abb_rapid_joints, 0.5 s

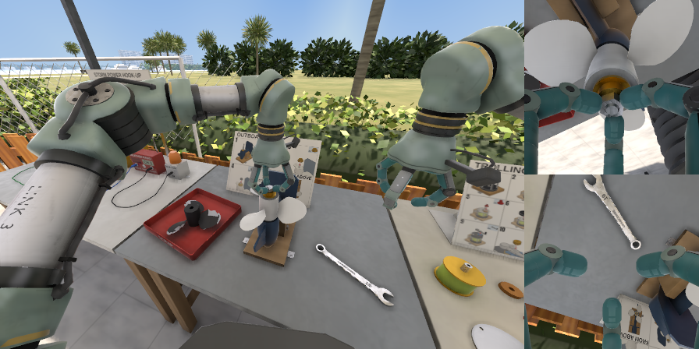R joints 115 46 -81 104 -122 144 113, 427 -245 296, 0 0 -100, 29 96 0, 46, tips 0 -31 133, 27 16 133, -26 16 133. L joints 118 13 -100 81 -99 111 -76, 504 27 250, 0 0 -100, -26 -96 0, 18, tips 0 17 132, 12 -11 132, -17 -7 133. Torso joints 256. Base. Camera 115 8 535, 85 9 -52, 10 -100 0
T_ROB_R: MoveAbsJ [115.2,46.5,-80.9,104.2,-122.5,144.3,113.4], vmax, fine, tool0;
T_ROB_R: g_MoveTo 45.9;
T_ROB_R: Set_thumb [0.0,-31.1,132.9];
T_ROB_R: Set_index [26.7,15.8,132.5];
T_ROB_R: Set_middle [-26.4,15.7,132.6];
T_ROB_L: MoveAbsJ [118.3,13.1,-100.0,81.1,-98.7,111.4,-75.7], vmax, fine, tool0;
T_ROB_L: g_MoveTo 17.9;
T_ROB_L: Set_thumb [0.0,16.8,132.4];
T_ROB_L: Set_index [11.5,-11.3,132.0];
T_ROB_L: Set_middle [-16.6,-6.8,133.2];
Set_torso [256.1];
Set_base [0.0,0.0,0.0];

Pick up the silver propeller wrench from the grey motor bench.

T_ROB_R: MoveAbsJ [115.3,46.5,-80.9,104.2,-122.5,144.3,113.4], vmax, fine, tool0;
T_ROB_R: g_MoveTo 46.3;
T_ROB_R: Set_thumb [0.0,-31.2,132.4];
T_ROB_R: Set_index [26.2,15.8,132.9];
T_ROB_R: Set_middle [-26.7,15.6,131.9];
T_ROB_L: MoveAbsJ [118.3,13.1,-100.0,81.1,-98.7,111.5,-75.6], vmax, fine, tool0;
T_ROB_L: g_MoveTo 40.2;
T_ROB_L: Set_thumb [0.0,28.1,132.4];
T_ROB_L: Set_index [23.2,-15.2,131.9];
T_ROB_L: Set_middle [-25.2,-14.3,132.1];
Set_base [0.2,0.1,0.0];
